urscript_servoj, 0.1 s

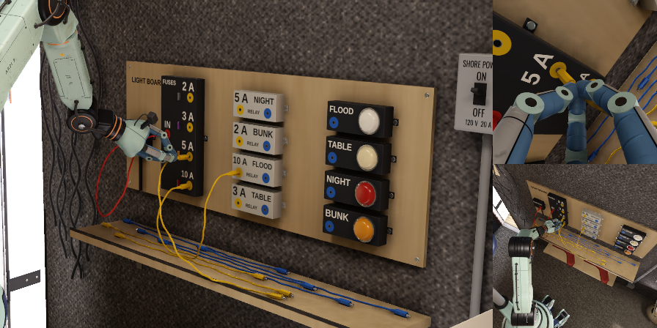R joints -42 32 105 66 -47 129, 565 320 245, 89 -4 -45, -45 -18 -88, 0, tips 0 -3 147, 6 4 148, -4 5 148. Torso joints 246. Base. Camera -320 -1475 583, 52 84 -18, 85 -52 2
servoj([-0.7320, 0.5600, 1.8356, 1.1499, -0.8159, 2.2462])
rq_move(255)
set_thumb([0.000, -0.003, 0.147])
set_index([0.006, 0.004, 0.148])
set_middle([-0.004, 0.005, 0.148])
set_torso([0.246])
set_base([0.000, 0.000, 0.0000])

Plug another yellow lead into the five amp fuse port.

servoj([-0.7276, 0.5642, 1.8283, 1.1471, -0.8123, 2.2446])
rq_move(126)
set_thumb([0.000, 0.038, 0.108])
set_index([-0.040, -0.023, 0.086])
set_middle([0.041, -0.024, 0.085])
set_base([0.000, 0.000, -0.0001])
